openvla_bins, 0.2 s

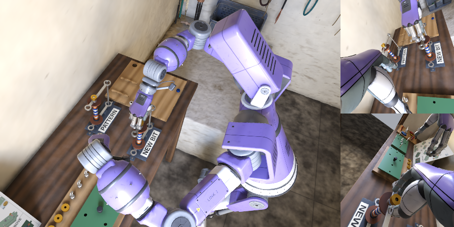R -117 34 1168, -13 60 79, -47 66 -59, 32, tips 15 24 125, 23 70 126, 6 70 125, -10 40 66. L -223 147 983, -13 61 78, 14 79 -59, 96, tips 15 12 123, 21 -106 124, 4 -106 125, -13 -107 122. Base. Camera 1156, 13 -61 -78

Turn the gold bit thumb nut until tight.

128 128 128 138 84 72 85 128 128 128 128 128 128 128 128 128 128 128 128 128 128 128 128 128 128 255 128 128 128 128 128 128 128 128 128 128 128 128 128 128 128
